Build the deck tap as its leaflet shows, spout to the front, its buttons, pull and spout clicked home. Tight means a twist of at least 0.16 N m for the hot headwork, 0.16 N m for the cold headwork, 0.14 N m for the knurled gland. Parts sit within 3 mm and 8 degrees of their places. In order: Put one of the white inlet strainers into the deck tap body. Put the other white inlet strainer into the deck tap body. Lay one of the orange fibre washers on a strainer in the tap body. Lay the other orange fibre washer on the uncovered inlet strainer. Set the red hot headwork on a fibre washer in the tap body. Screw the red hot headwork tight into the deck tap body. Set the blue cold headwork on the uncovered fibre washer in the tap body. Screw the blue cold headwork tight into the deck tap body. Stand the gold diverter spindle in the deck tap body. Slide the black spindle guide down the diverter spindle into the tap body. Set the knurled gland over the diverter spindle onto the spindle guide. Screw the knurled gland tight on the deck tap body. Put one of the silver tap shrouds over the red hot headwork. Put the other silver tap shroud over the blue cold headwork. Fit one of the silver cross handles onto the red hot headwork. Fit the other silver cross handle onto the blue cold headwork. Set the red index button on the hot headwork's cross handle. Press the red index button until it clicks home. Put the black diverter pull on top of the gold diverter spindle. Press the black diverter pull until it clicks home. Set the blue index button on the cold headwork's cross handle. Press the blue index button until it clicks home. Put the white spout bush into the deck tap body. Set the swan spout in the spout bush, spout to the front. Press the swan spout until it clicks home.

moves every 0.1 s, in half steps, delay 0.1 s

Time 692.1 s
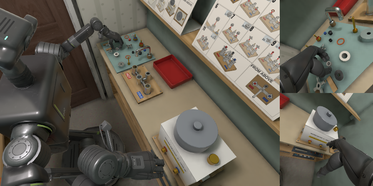C555 R499652280500600500599500517096t515488623i521606624m504606625r487607622l472604602e444627207 L454704494500600500402500482026t515474624i524433625m506434625r490459566l478461559e369679452

Lt500497500i500505500m500505500
Lt500497500i500505500m500505500
Lt500497500i500505500m500505500
Lt499501500i500505500m500501500
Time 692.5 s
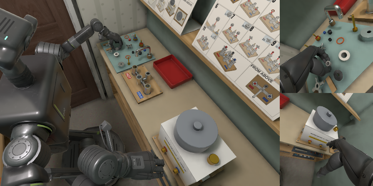C555 R499652280500600500599500517096t515488623i521606624m504606625r487607622l472604602e444627207 L454705494500600500402500482016t516471624i524439625m506440625r490459566l478461559e369679452

Lt500497499i500501499m500501499r500500499
Lt500491498i499502499m500503498r500500498l501499498
Lt501488497i499502499m500504498r500500497
Lt501492498m500503499r500500497l501499497
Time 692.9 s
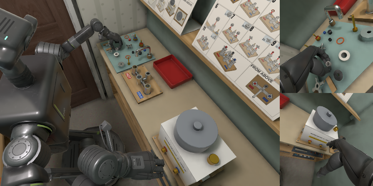C555 R499652280500600500599500517096t515488623i521606624m504606625r487607622l472604602e444627207 L454705494500600500402500482015t515470624i524440625m506441625r490459565l479461559e369679452

Li499504499m500504499r500500497
Li499505498r500500497l500500498
Lr500500497l500500498
Lt500492498r500500497l500500498
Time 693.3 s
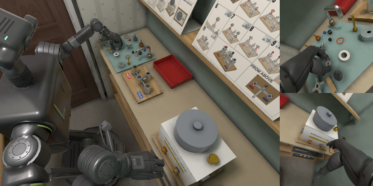C555 R499652280500600500599500517096t515488623i521606624m504606625r487607622l472604602e444627207 L454705494500600500402500482014t516469624i524440625m507441625r490459562l479460556e369679452

L502496499r500500497l500499498
L502492499l500499498
L501480498r500499498l500499498
L503466497
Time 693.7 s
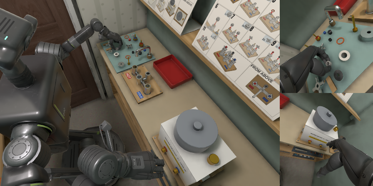C555 R499652280500600500599500517096t515488623i521606624m504606625r487607622l472604602e444627207 L454705494500600500402500482014t516470624i524440625m507441625r490460558l479459553e369679452

L510452484
L524442461498500501500r499499499l500499499
L535442437
L545448422
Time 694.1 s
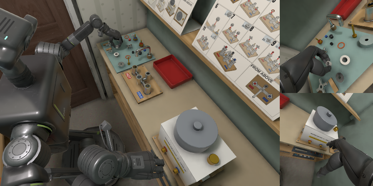C555 R499652280500600500599500517096t515488623i521606624m504606625r487607622l472604602e444627207 L457695489500600500402500482014t516470624i524440625m507441625r490458557l478458551e371676455

L551458414t500491498m499505498r500499499
L554468409t500489498
L553474407t501489497
L553478407i499505499
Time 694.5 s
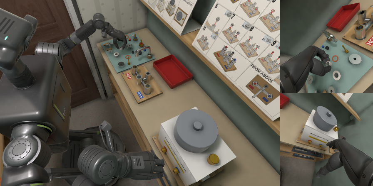C555 R499652280500600500599500517096t515488623i521606624m504606625r487607622l472604602e444627207 L466687473500600500402500482013t515469624i524440625m506442625r490457556l478458551e375674458

L553482407
L555486406
L555488406
L554492409
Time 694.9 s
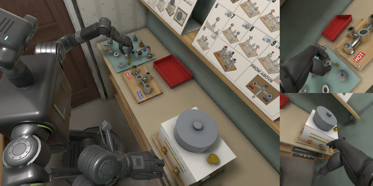C555 R499652280500600500599500517096t515488623i521606624m504606625r487607622l472604602e444627207 L477684454500600500402500482013t516468624i524440626m506442625r490457556l478458551e384668464

L550496416
L543502428t500491498i499507498
L532510446499500498500
L516516470
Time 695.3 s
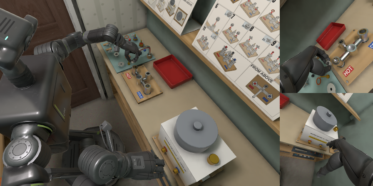C555 R500653280500600500599500517096t515488623i521606624m504606625r487607622l472604602e444627207 L488683436500600500402500482013t516469624i524440626m506442625r490457556l478458551e402668465

L505516488
L501510498
hold
hold
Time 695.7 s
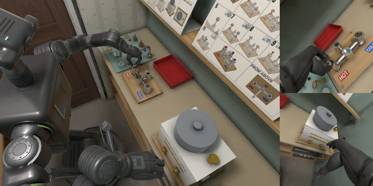C555 R500653280500600500599500517096t515488623i521606624m504606625r487607622l472604602e444627207 L489686433500600500402500482013t516469624i524441626m506442625r490457556l478458551e402669465

Lt500489497i499505498
L500498500
hold
L498498501
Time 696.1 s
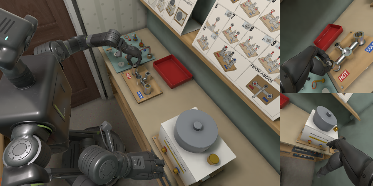C555 R500653280500600500599500517096t515488623i521606624m504606625r487607622l472604602e444627207 L489686433500600500402500482013t515469624i524440625m506442625r490457556l478458551e402669464

L499498502
hold
hold
hold
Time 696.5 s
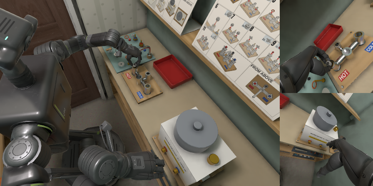C555 R500653280500600500599500517096t515488623i521606624m504606625r487607622l472604602e444627207 L489686433500600500402500482013t515469624i524440625m506442625r490457556l478458551e402669465

L500504500
L502508499
L502508501
L503506503
L499504502
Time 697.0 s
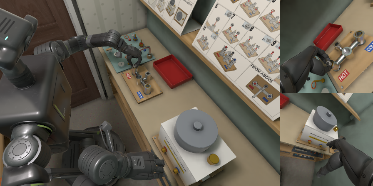C555 R500653280500600500599500517096t515488623i521606624m504606625r487607622l472604602e444627207 L489687434500600500402500482013t515469624i524440625m506442625r490457556l478458551e402670464

L496502499
L497500497
L499500496
L503500497
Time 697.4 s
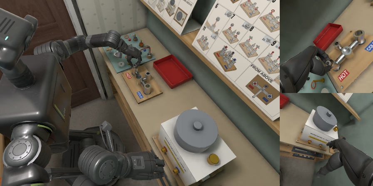C555 R500653280500600500599500517096t515488623i521606624m504606625r487607622l472604602e444627207 L489688433501600500402500482013t515468624i524440625m506442625r490457556l478458551e401670464

L504500499
L503500503
L502500506
L497500505
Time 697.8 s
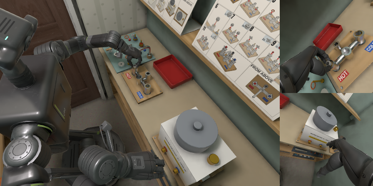C555 R500653280500600500599500517096t515488623i521606624m504606625r487607622l472604602e444627207 L490688433500600500402500482013t515469624i524440625m506442625r490457556l478458551e402670464

L496500501
L498502499
L499500496t500492497
L503500497
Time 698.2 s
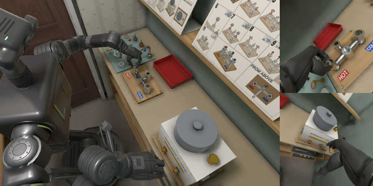C555 R500653280500600500599500517096t515488623i521606624m504606625r487607622l472604602e444627207 L489688434500600500402500482013t515468624i524440625m506442625r490457556l478458551e401670464

L506500498
L502502501
L499502502
hold
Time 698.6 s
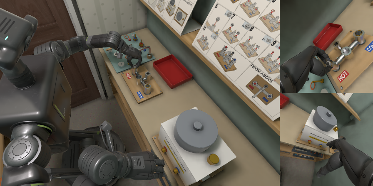C555 R500653280500600500599500517096t515488623i521606624m504606625r487607622l472604602e444627207 L490689433501600500402500482013t515469624i524441625m506442625r490457556l478458551e401670464

L498500501t501490498
Lt501489497
hold
hold
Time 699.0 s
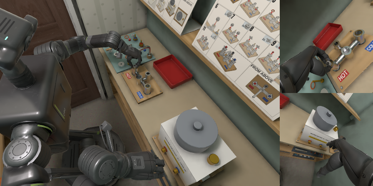C555 R500653280500600500599500517096t515488623i521606624m504606625r487607622l472604602e444627207 L489689433501600500402500482013t515469624i524440625m506442625r490457556l478458551e401670464

Lt500495499i499503499m500502499
L500500500500502500500t500501500i500501500m500501500
Li500499500m500499500
Lt500501500i500498500m500498500
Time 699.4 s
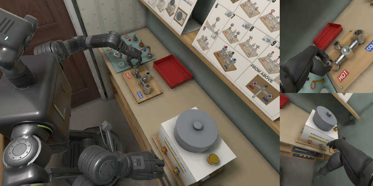C555 R500653280500600500599500517096t515488623i521606624m504606625r487607622l472604602e444627207 L489689433501600500402501482015t515471624i524440625m506442625r490457556l478458551e401670464

Lt500501500i500497500m500497500
Lt500502500i500497500m500496500
Lt500503500i500497500m500495501
Lt500501500
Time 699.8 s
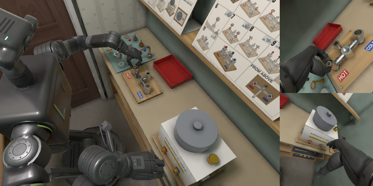C555 R500653280500600500599500517096t515488623i521606624m504606625r487607622l472604602e444627207 L489689433500600500402500483019t515472624i524437625m506440625r490457556l478458551e401670464

Li500498500m500495500r500500503l501502502
Li500498500m500497500r500501504l500501503
Lr500502507l501502506
Lm501500500l500501504
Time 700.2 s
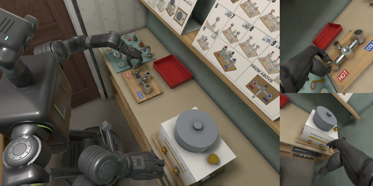C555 R500653280500600500599500517096t515488623i521606624m504606625r487607622l472604602e444627207 L489689433500600500402500483024t515473624i524434625m506434625r490458558l478459553e401670464

Lr500499503
L501490502t500503500i500497500m500497500r500500502l500500502
L501472502m500497500r500500502
L499454519500498500500
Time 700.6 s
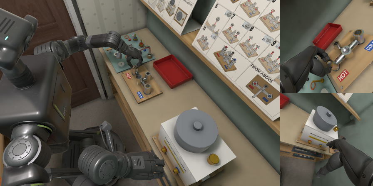C555 R500653280500600500599500517096t515488623i521606624m504606625r487607622l472604602e444627207 L489688433500600500402500483026t515473624i524433625m506433625r490459564l478460557e401670464

L497444547500494500500r500501501l500500501
L494448577500492500500r500501501e482466518
L493460596500490500500
L494472604500488500500
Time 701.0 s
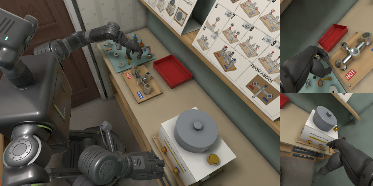C555 R500653280500600500599500517096t515488623i521606624m504606625r487607622l472604602e444627207 L489678442501600500402501479030t515476624i524431625m506431625r490460566l478460559e400664467

L494480611500486500500l501501501
L494486611500486500500
L494492611501484502500
L494496611501484502500
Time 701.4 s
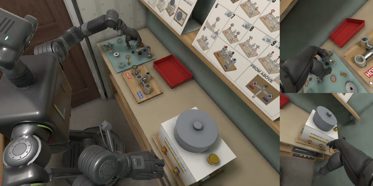C555 R500652280500600500599500517096t515488623i521606624m504606625r487607622l472604602e444627207 L487674464501600499404500471030t515476624i524431625m506431625r490460566l479461560e394659470

L494500611500484500500
L494504611502484499500
L494508611502484499500
L493512609502484499500
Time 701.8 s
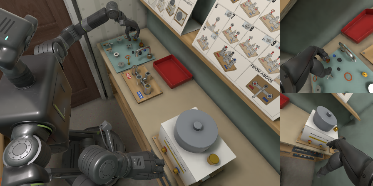C555 R500652280500600500599500517096t515488623i521606624m504606625r487607622l472604602e444627207 L486674487500600499408500460030t515476624i524431625m506431625r490460566l479461560e392657470

L495516608502484499500
L495522608502484499500
L496526606502486499500
L495536600502488499500
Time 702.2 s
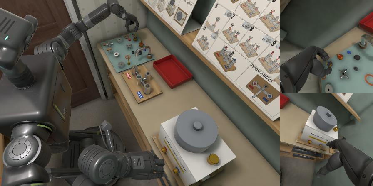C555 R500652280500600500599500517096t515488623i521606624m504606625r487607622l472604602e444627207 L484679512500600499414500449030t515476624i524431625m506431625r490460566l479461560e396655471

L495546595502490499500
L497554580502492499500
L499558559
L501554537
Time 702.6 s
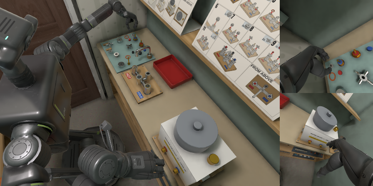C555 R500652281500600500599500517096t515488623i521606624m504606625r487607622l472604602e444627207 L482687529501600499417500444030t515476624i524431625m506431625r490460566l479461560e401655471

L501542516
L502526506
L502512499
hold
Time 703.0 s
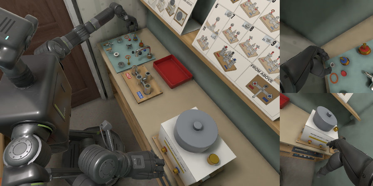C555 R500652281500600500599500517096t515488623i521606624m504606625r487607622l472604602e444627207 L482696534501600500417500444030t515476624i524431625m506431625r490460566l479461560e405658470

hold
hold
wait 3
L501496496
hold
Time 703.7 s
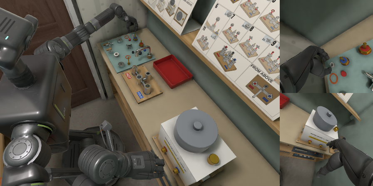C555 R500652280500600500599500517096t515488623i521606624m504606625r487607622l472604602e444627207 L482697534501600500417500444030t515476624i524431625m506431625r490460566l479461560e405658470

hold
hold
L500512500
L500526500
L499536498
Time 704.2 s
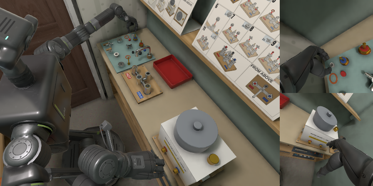C555 R500652280500600500599500517096t515488623i521606624m504606625r487607622l472604602e444627207 L483697534501600500417501444030t515476624i524431625m506431625r490460566l479461560e405658470

L499532498t500498500i500503500m500503500
L499524498t500496500i500505500m500505500
L499516498i500505500m500505500
Lt500496500i500505500m500505500
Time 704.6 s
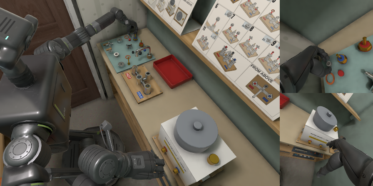C555 R500652281500600500599500517096t515488623i521606624m504606625r487607622l472604602e444627207 L482704534501600500417500444026t515474624i524433625m506433625r490460566l479461560e405661468

Lt500497500i500505500m500505500
Lt500497500i500505500m500505500
Lt500497500i500505500m500506500
Lt500501500i500502500m500503500
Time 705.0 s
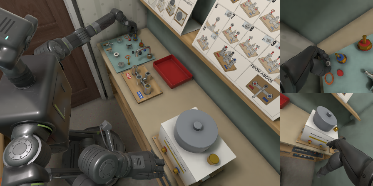C555 R500652280500600500599500517096t515488623i521606624m504606625r487607622l472604602e444627207 L482705534501600500417500444016t515471624i524440626m506440626r490460566l479461560e405661468

Lt501496499i499502499m500502499l500500499
Lt501490498i499503499m500503498r500500498l500500498
Lt501487496i499504498m500504497r500500497l501500497
Lr500500497
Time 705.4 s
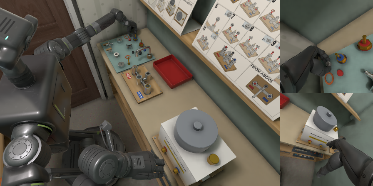C555 R500652280500600500599500517096t515488623i521606624m504606625r487607622l472604602e444627207 L482705534501600500417500444014t515470624i524441625m506441626r490460565l479461559e405661468

Lt501488497i499507498m499506497r500500497l501499497
Lr500500497
Lr500500497l500500498
Lt501489497r500500497l500500498
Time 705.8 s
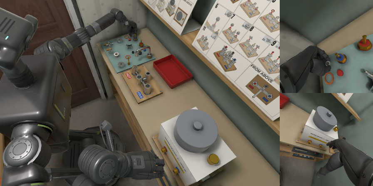C555 R500652280500600500599500517096t515488623i521606624m504606625r487607622l472604602e444627207 L482705534501600500417500444013t515469624i524441625m506441625r490460561l479460555e405661468

L501496498
L501492498m500506498r500499498l500499498
L501480498
L499464498
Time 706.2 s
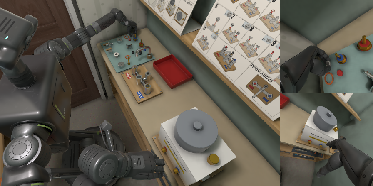C555 R500652281500600500599500517096t515488623i521606624m504606625r487607622l472604602e444627207 L482704534501600500417500444013t515469624i524441626m506441625r490460558l479460553e405661468

L502446487r499499498l500499499
L505428467
L508424443
L513430425r500498499l500499499
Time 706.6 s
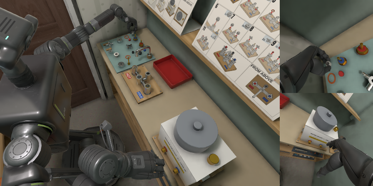C555 R500652281500600500599500517096t515488623i521606624m504606625r487607622l472604602e444627207 L483693530501600500418501443013t515469624i524441626m506441625r490459556l478459551e401658470

L517442409
L517450403
L517460397
L518466394
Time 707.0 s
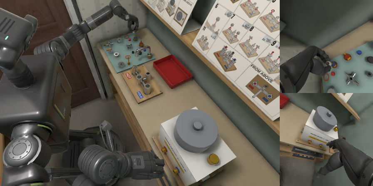C555 R500652280500600500599500517096t515488623i521606624m504606625r487607622l472604602e444627207 L486683514501600501418501443013t515469624i524441626m506441625r490457556l478458551e397656471

L520472394
L520476394
L520478394499500502500
L520482392
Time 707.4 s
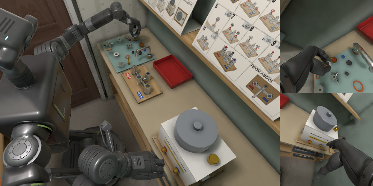C555 R500652280500600500599500517096t515488623i521606624m504606625r487607622l472604602e444627207 L490677493501600501418501443013t515469624i524441626m506441625r490457556l478458551e397657470

L520484392498500501500
L520488392
L520490392
L520492392
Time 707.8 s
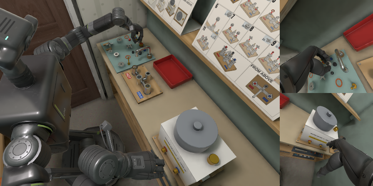C555 R500652280500600500599500517096t515488623i521606624m504606625r487607622l472604602e444627207 L494674471500600500418500443013t515469624i524441626m506441625r490457556l478458551e404660469

L520494392
L520496392
L520498392e570514470
L520500392e567492480
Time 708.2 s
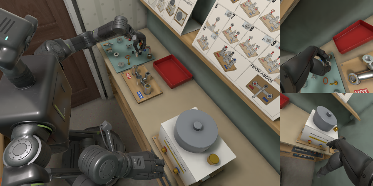C555 R500653280500600500599500517096t515488623i521606624m504606625r487607622l472604602e444627207 L499673446500600500418500443013t515469624i524441626m506441625r490457556l478458551e420666463

L520502394e565474487
L518504394e568470484
L520508392e570470477
L518512394e571468472
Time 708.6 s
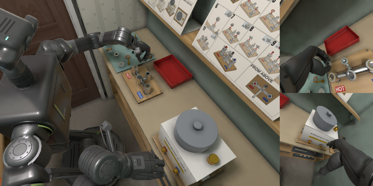C555 R500653280500600500599500517096t515488623i521606624m504606625r487607622l472604602e444628207 L503673427500600500418500443013t515469624i524441626m506441625r490457556l478458551e431662460

L519516396e571468466
L518522401e568468463
L515528410e560468465
L510534430e546472472
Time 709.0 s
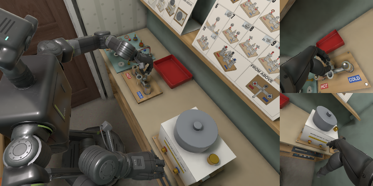C555 R500653280500600500599500517096t515488623i521606624m504606625r487607622l472604602e444627207 L507677405500600500418500443013t515469624i524441626m506441625r490457556l478458551e445655454

L507536454e528482481
L504532480e510490493
L499524496e500496500
R499498502
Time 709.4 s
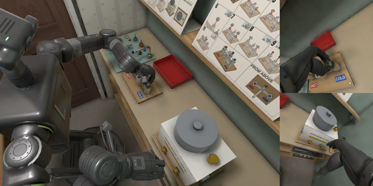C555 R500653280500600500599500517096t515488623i521606624m504606625r487607622l472604602e444627207 L509685395500600500418500443013t515469624i524441626m506441625r490457556l478458551e452651450

hold
hold
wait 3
L497500503
hold
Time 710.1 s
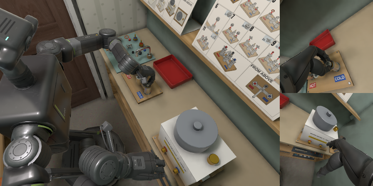C555 R500653280499600500599500517096t515488623i521606624m504606625r487607622l472604602e444627207 L509686395500600500418500443013t515469624i524441626m506441625r490457556l478458551e452651450

hold
L499498502
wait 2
L501504502
L501508502
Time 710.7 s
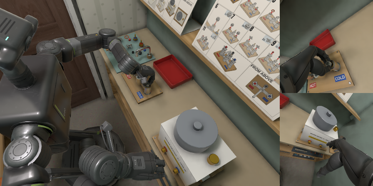C555 R500653280499600500599500517096t515488623i521606624m504606625r487607622l472604602e444627207 L508686395500600500418500443013t515469624i524441626m506441625r490457556l478458551e451651450

L501510504
L499506504
L497504503
L494500502
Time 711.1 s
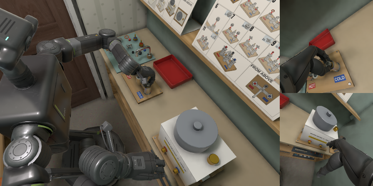C555 R500653280499600500599500517096t515488623i521606624m504606625r487607622l472604602e444627207 L509688395500600500417500443013t515469624i524441626m506441625r490457556l478458551e451652451

L496500499
L497500497
L501502498
L504502501
